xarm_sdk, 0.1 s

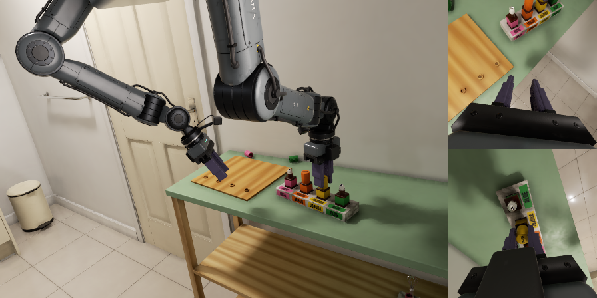R 377 -73 84, 0 0 -100, -100 -4 0, 24. L 156 115 126, 42 -29 -86, -57 -82 0, 36. Base. Camera -231 -683 538, 42 83 -36, 86 -50 -14
right.set_servo_cartesian([377.3, -72.9, 83.7, -179.9, 0.2, -87.5])
right.set_gripper_position(218)
left.set_servo_cartesian([156.4, 115.2, 125.8, -179.9, -30.4, -34.9])
left.set_gripper_position(325)
base.move(0.0, 0.0, 0.0)

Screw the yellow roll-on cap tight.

right.set_servo_cartesian([377.3, -72.1, 83.7, -179.9, 0.0, -98.8])
right.set_gripper_position(346)
left.set_servo_cartesian([156.3, 115.2, 125.7, -180.0, -30.4, -34.9])
base.move(-0.1, 0.0, 0.0)
